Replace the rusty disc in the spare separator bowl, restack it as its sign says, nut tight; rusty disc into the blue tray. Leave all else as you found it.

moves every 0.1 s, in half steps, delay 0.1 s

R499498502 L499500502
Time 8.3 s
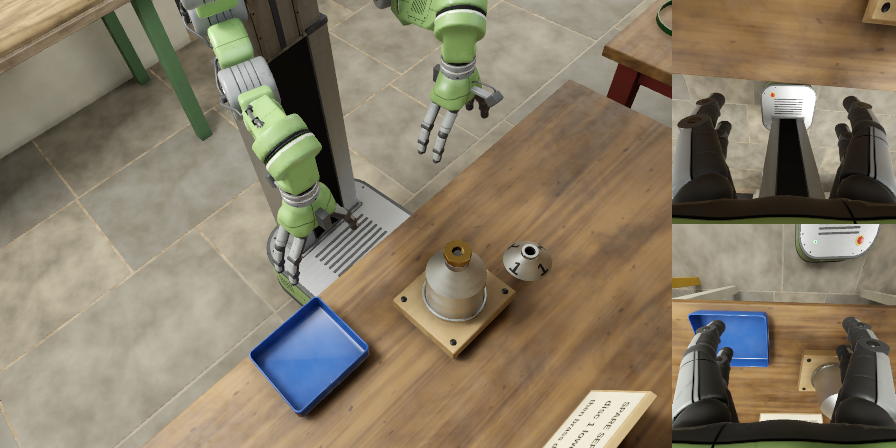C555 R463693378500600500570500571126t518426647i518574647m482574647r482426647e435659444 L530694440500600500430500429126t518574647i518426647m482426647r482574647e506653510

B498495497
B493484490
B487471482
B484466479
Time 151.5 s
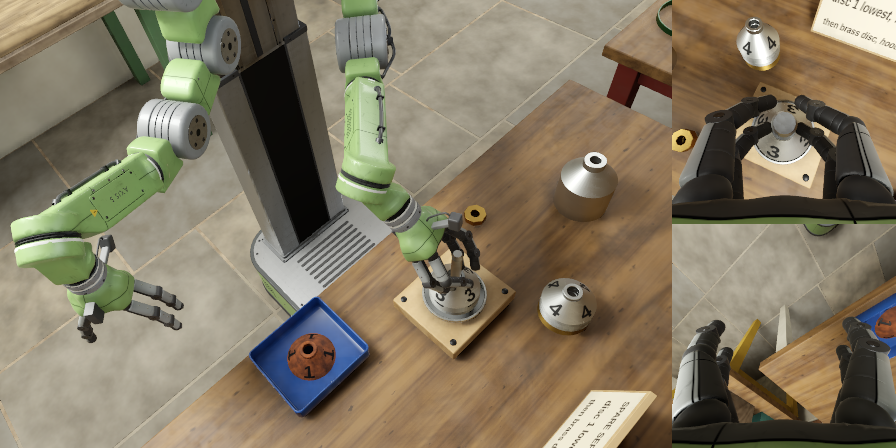C555 R386693346500600500599500511126t518426647i518574647m482574647r482426647e407653417 L525704365558577473457500410019t519519645i518484644m482479646r482521646e489652460

hold
hold
hold
hold
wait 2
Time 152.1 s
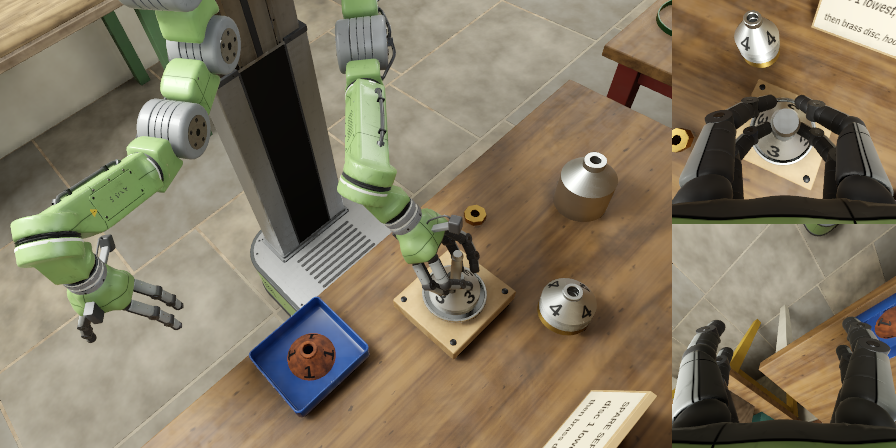C555 R386693346500600500599500511126t518426647i518574647m482574647r482426647e407653417 L525705365558577472457500410019t519519645i518484644m482479646r482522646e489653460

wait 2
L501500504
L501498503t500502500i500497501m500503499r500497499
Lt500508501i500490502m500495500r500504500
L501494503t500513501i500484502m500489500r500511500
L499472504t500513501i500485502m500488501r500512501
L499446504
L499420502i500495500
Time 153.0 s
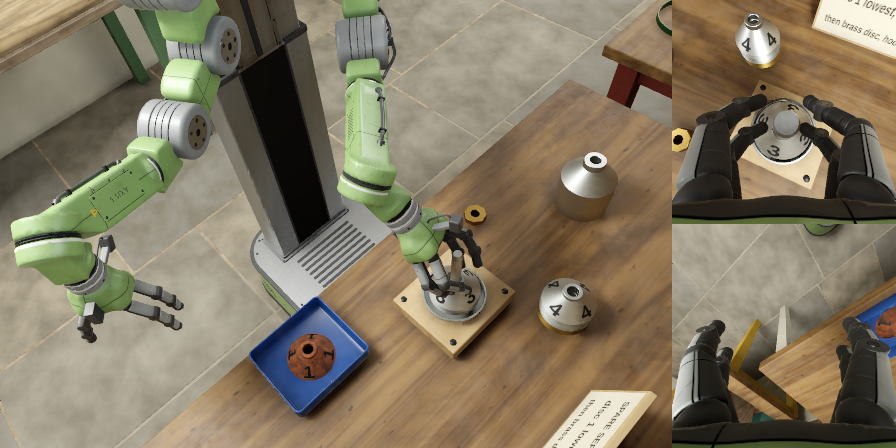C555 R386693346500600500599500511126t518426647i518574647m482574647r482426647e407653417 L525701365558577472457500410047t519532647i518469647m482469647r482531647e489651460

L503400503t500501500m500498500
L515392501
L532404498500502500500
L566442493500506500500
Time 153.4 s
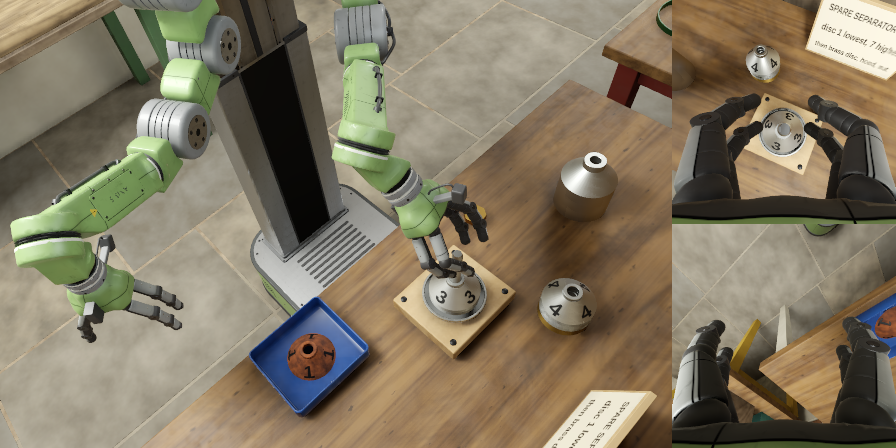C555 R386693346500600500599500511126t518426647i518574647m482574647r482426647e407653417 L527681365558577472457499410052t519534647i518466647m482466647r482534647e490644459

L593484488500508500500
Re499502497 L602522486500508500500e544494490
L598546487499508497500
L590564491498508499500
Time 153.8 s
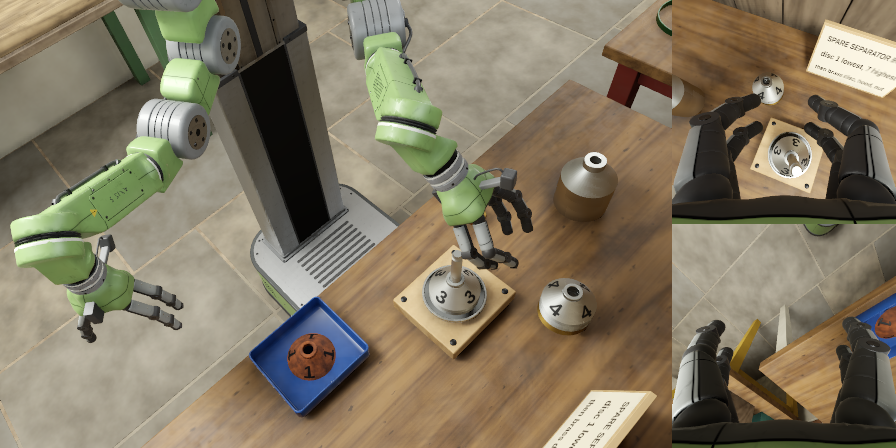C555 R386693346500600500599500511126t518426647i518574647m482574647r482426647e407653417 L546680362556577469452500412052t519534647i518466647m482466647r482534647e499643456

L584572491498510499500
L582574490498510499500
L579574491498508499500
L568564494498506499500
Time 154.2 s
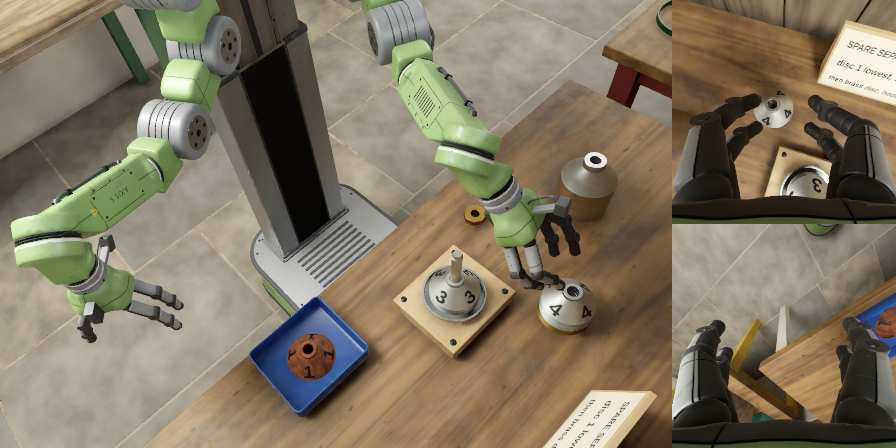C555 R386693346500600500599500511126t518426647i518574647m482574647r482426647e407653417 L564695359554577466447500415052t519534647i518466647m482466647r482534647e508644454

L553550495498506499500
L526528498
L508508503
hold
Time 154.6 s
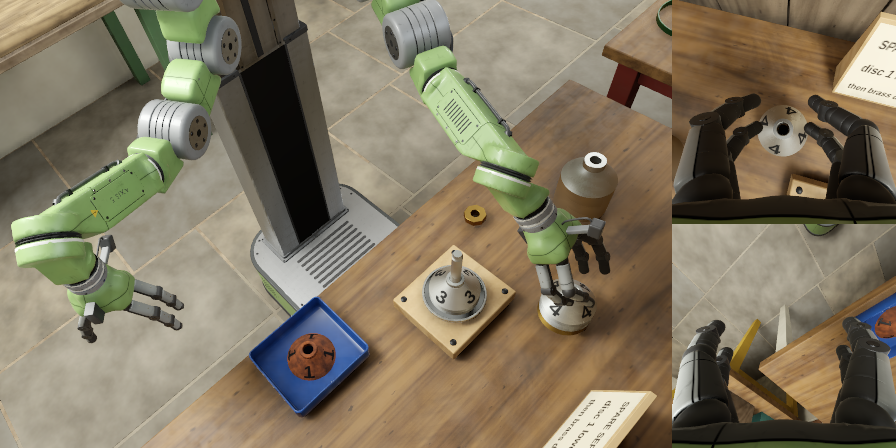C555 R386693346500600500599500511126t518426647i518574647m482574647r482426647e407653417 L574704357553577464444500417052t519534647i518466647m482466647r482534647e512644452

hold
L499514504t500497500i500503500m500503500r500497500e501512496
L499528502t500495500i500505500m500505500r500494500
L499532502500502500500t500495500i500505500m500505500
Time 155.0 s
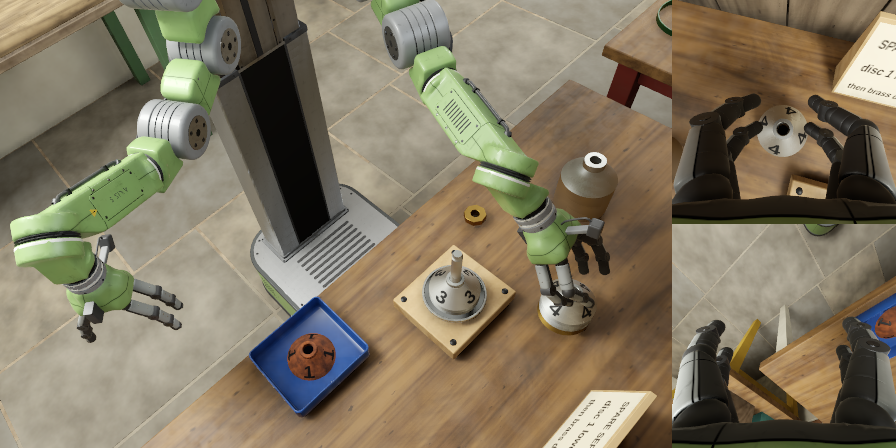C555 R386693346500600500599500511126t518426647i518574647m482574647r482426647e407654417 L573706358553577464444500417050t519533647i518467647m482467647r482533647e513646451

L499520502t500495500i500505500m500505500r500495500
L498514506t500496499i500506499m500506499r500494498
Lt500498500i500502500m500502500r500498500
Lm500501500
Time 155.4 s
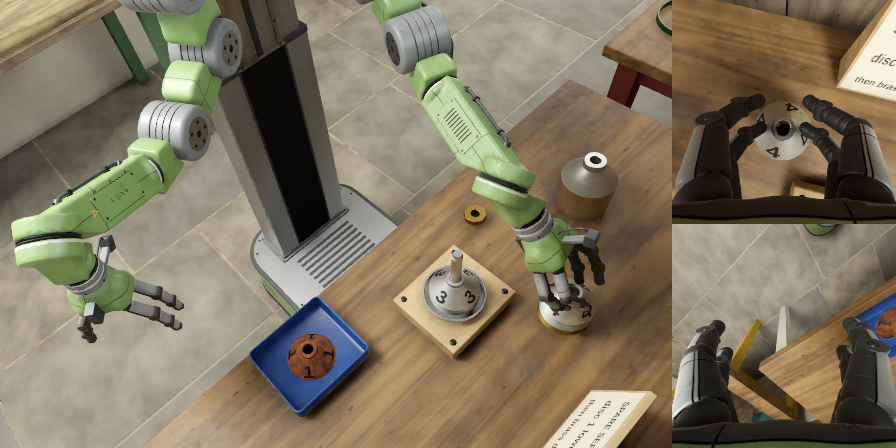C555 R386693346500600500599500511126t518426647i518574647m482574647r482426647e407654417 L573710357553576463444500417037t519527646i518473646m482473646r482526646e513647451

hold
Lt500498500i500502500m500503500r500497500
L501500504t500492500i500508500m500508500r500491500
L501500504t500488500i500512500m500512500r500488500
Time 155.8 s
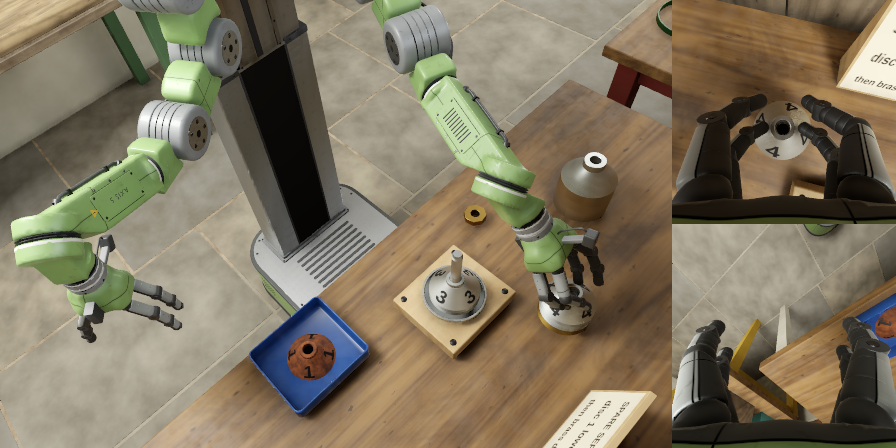C555 R386693346500600500599500511126t518426647i518574647m482574647r482426647e407654417 L573710357553576463443500418033t519524647i518475647m482475647r482524647e513647451

L501500504t500498499i500504499m500504499r500495498
L501502504502498501500t500500499i500503498m500507497r500493497
Li500501498
Lt500500499
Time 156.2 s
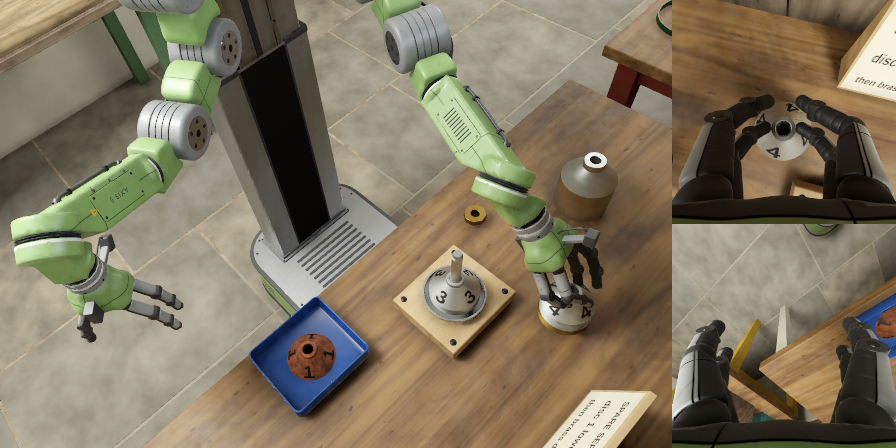C555 R386693346500600500599500511126t518426647i518574647m482574647r482426647e407654417 L573710357553577464444500417022t519520646i518482645m482477646r482522647e513646451

hold
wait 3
L501494504
L499484504
L497458503
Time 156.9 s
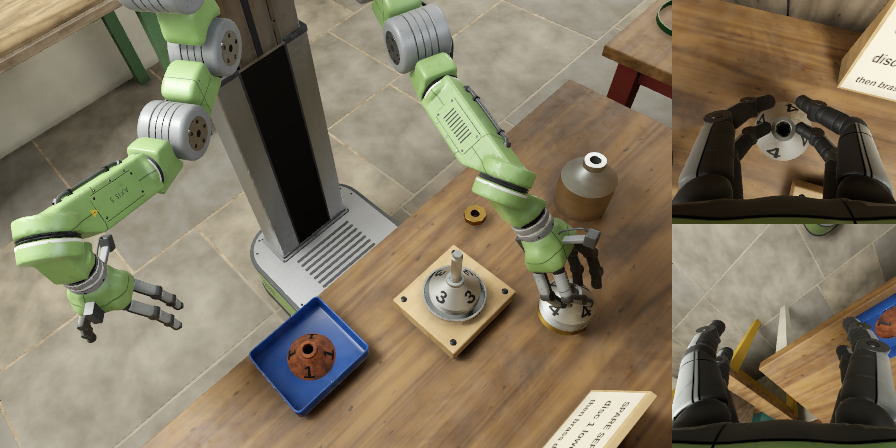C555 R386693346500600500599500511126t518426647i518574647m482574647r482426647e407654417 L573709358553577465444500417021t519520645i518483645m482478646r482521646e513646451

L492432504
L474418508500496500500
L454416510500494500500
L437422512500492500500
